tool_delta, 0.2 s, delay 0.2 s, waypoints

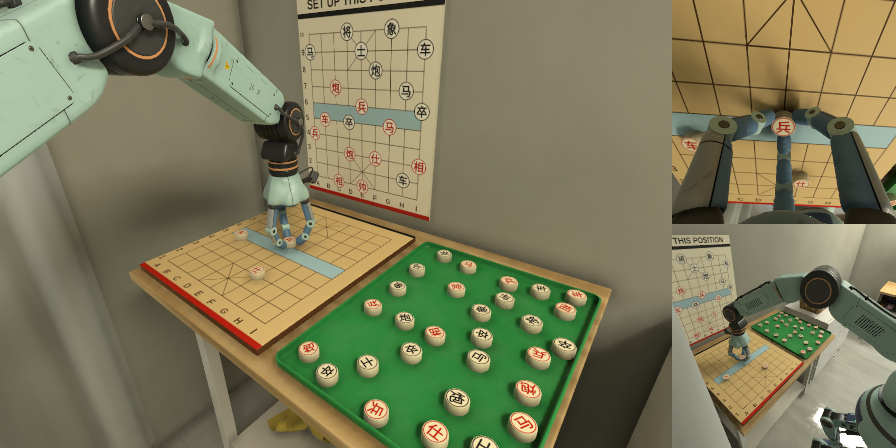R -115 380 737, -1 100 0, 39 0 -92, 26, tips 0 -20 146, 17 10 147, -20 11 146. Base. Camera 413, -2 43 90, 100 4 0

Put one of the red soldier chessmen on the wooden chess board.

R500500499500500500524t500487500i513507500m489506500
